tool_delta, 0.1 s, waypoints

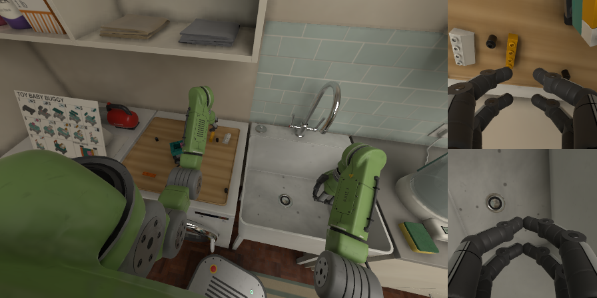R 389 617 266, 0 100 0, -31 0 -95, 0, tips 18 -5 146, 18 8 146, -18 7 146, -18 -6 146. L -78 579 622, 0 92 39, -100 -2 4, 23, tips 18 20 146, 18 -20 147, -18 -19 147, -18 20 146. Base. Camera 683, 1 77 63, 100 -1 0

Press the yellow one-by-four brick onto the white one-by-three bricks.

R500501500500500500501t500502498i500496498m500497498r500504498 L484477536509500515499t500501500i500499500m500500500r500500500 B500500500
